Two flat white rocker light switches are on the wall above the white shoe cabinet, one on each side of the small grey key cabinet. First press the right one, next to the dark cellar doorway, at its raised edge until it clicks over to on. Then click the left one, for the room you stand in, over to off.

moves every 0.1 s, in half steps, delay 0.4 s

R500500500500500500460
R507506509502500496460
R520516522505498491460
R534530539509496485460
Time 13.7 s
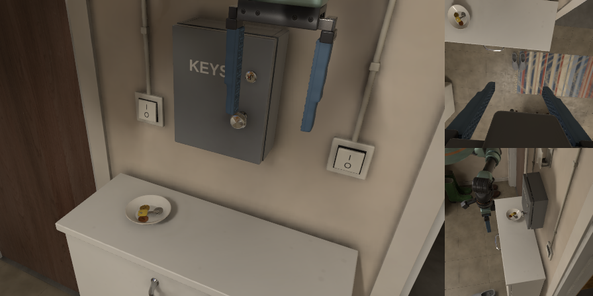C529 R512543342500600500591500458080e453494387

R547542554512496477460
R556546563516496472464
R560548567516496472500
R560550569516494472500
R560550569515494470500
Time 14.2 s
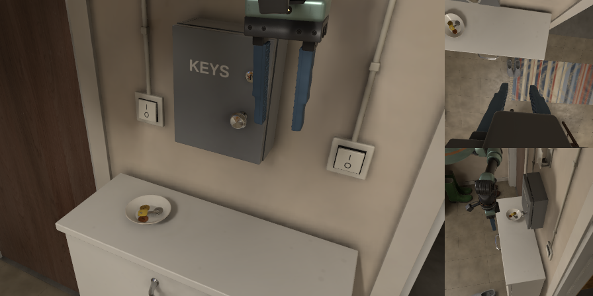C529 R517548349509599505591494459028e452495389

R560548569517496470500
R560548569517496470500
R558544565514494473500
R552540560512496477500
R541534549509498485500
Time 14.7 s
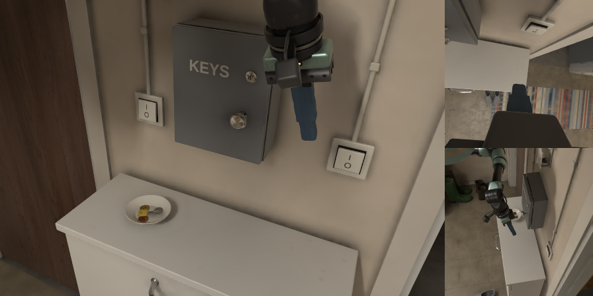C529 R534562368534592521589476461000e449501394

R529526535503498494500
R518516520
R507506507
hold
hold
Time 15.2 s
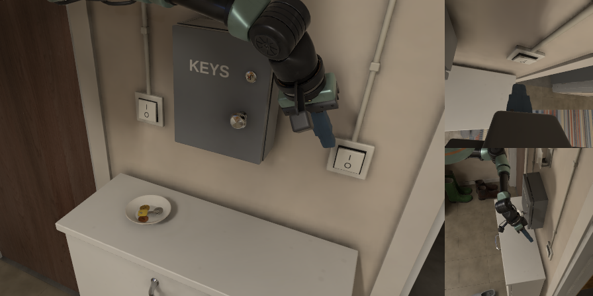C529 R547573382550581531584463461000e449509396

R514516499
R530532501
R545544512
R552544523
R545532534
R532516537
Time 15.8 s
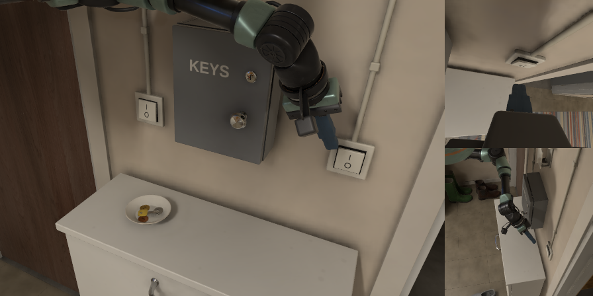C529 R551576385550580532584463461000e451511395

R519504530
R510500519
R507500515
R507500515
R505502514
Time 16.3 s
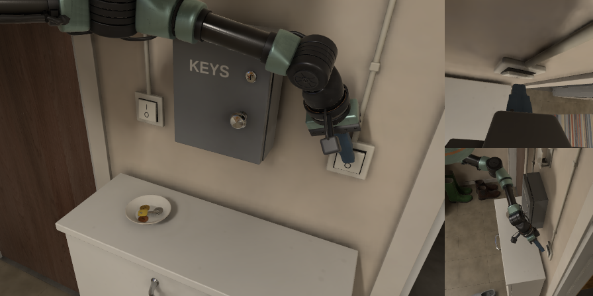C529 R562585392550581532584463461000e458520386

hold
hold
R491502489502500502500
R475502468
R449502448503500506500
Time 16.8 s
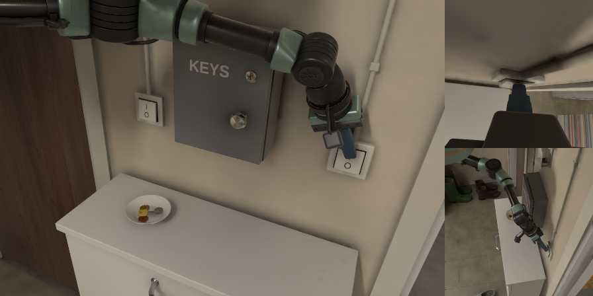C529 R564585395550581531584463461000e459521385

R425502443503500508500
R407502452505500508500
R397504467505500510500
R390508484503500510500
R387508496503498510500
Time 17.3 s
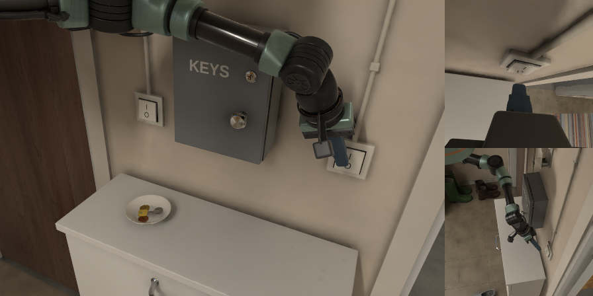C529 R556586387548581533585466460000e456518388

R388508506503498510500e450486543
R389510516503500512500
R392508526505500512500
R393510534505500510500
R395510540503498510500
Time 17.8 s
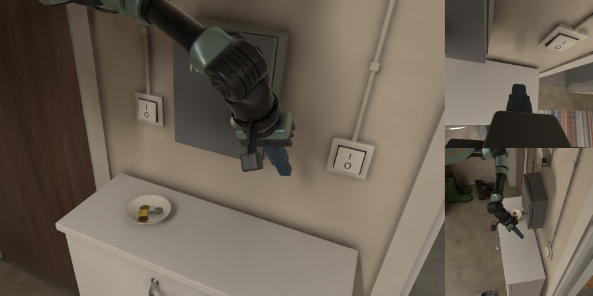C529 R527587381542583536588474459000e445511401

R398510543503498510500
R400510549505500510500
R402510553505500510500
R407510559503500510500
R409510564503500510500
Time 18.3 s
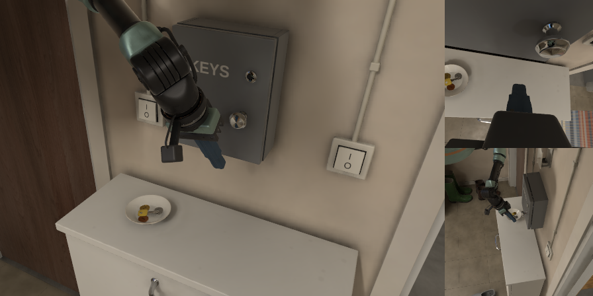C529 R497590390534585539589483459000e428506412

R414510568505500510500
R420510574505500510500e408496502
R427510581505498510500e402508501
R434508586503498508500e419496489
R450506593503500506500e429500488
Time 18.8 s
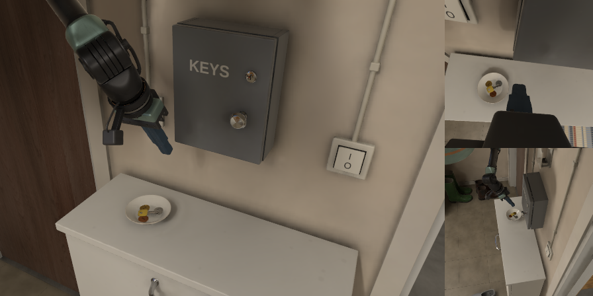C529 R471592406527586542590492458000e404500418

R468506595e439514491
R488504585e467512495
R504502570e494502499
R510500547e508502501
R511498529
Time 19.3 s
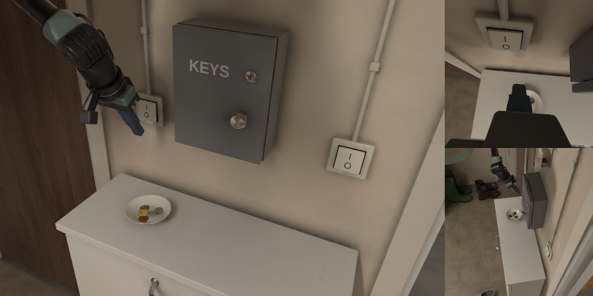C529 R454595430521587545591500458000e380499416

R508498519
R505500514
hold
hold
R493502485500500502500
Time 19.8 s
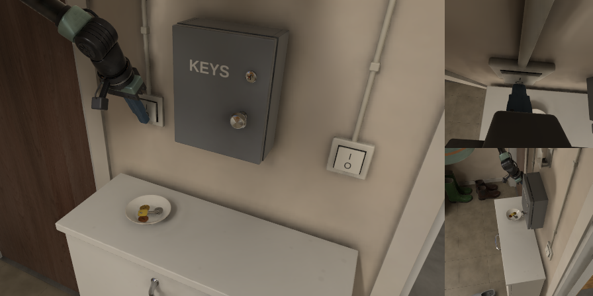C529 R455595444521587545591500458000e377500416

R482502461496500502540
R470504432494500503540
R460506413492500503540
R458508409492500505540
R463510419492500505540
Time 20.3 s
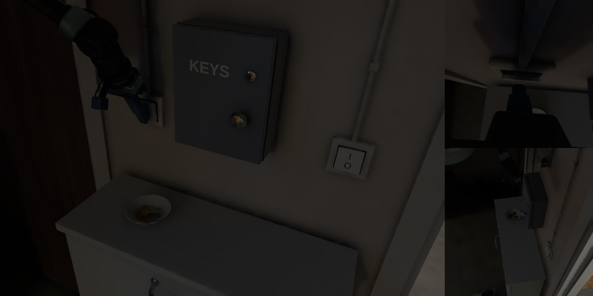C529 R454595443520587544591500458000e377500416

R472510436492500503534
R480508454
R488504475
R497502492498500502500
hold
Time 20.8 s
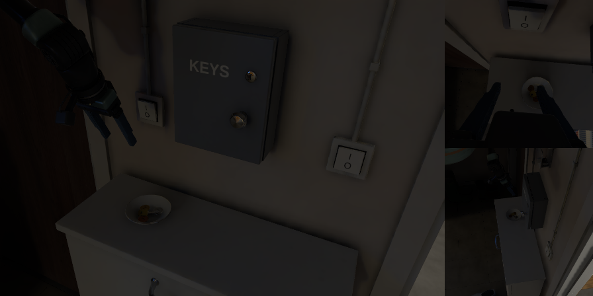C529 R444597423518590539591500458061e371499414

R502500502500500500500
hold
hold
hold
R500500500
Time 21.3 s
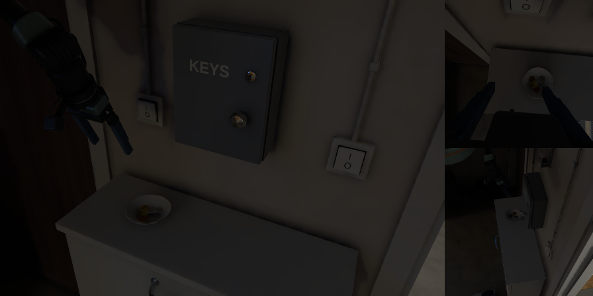C529 R441598416517591537591500458080e371500414

hold
hold
hold
hold
hold
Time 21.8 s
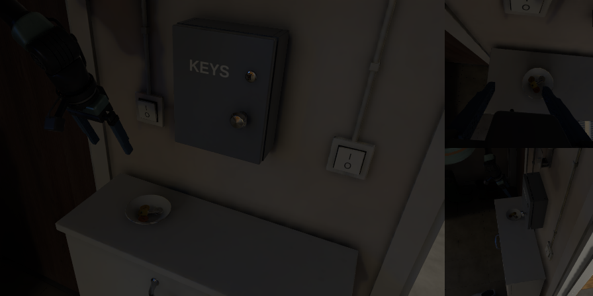C529 R442598416517591537591500458080e370500414

hold
hold
hold
hold
hold
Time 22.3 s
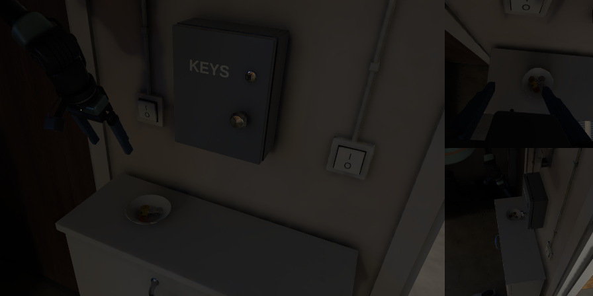C529 R441598416517591537591500458080e370500414

done
